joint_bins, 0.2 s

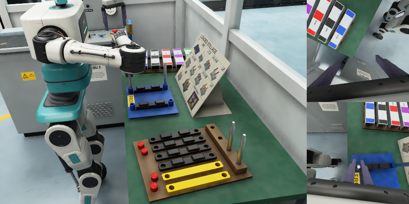R joints 86 23 -97 124 -109 60 25, 320 67 941, 8 45 -89, 99 -17 0, 15. L joints 93 106 -71 118 100 -110 -41, 260 501 1072, 0 0 -100, -81 -59 0, 128. Torso joints 400. Base. Camera 336 -1135 1539, 7 84 -55, 99 -11 -4

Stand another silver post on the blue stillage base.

128 128 128 128 128 128 128 76 128 128 128 128 128 128 128 255 128 128 128 128
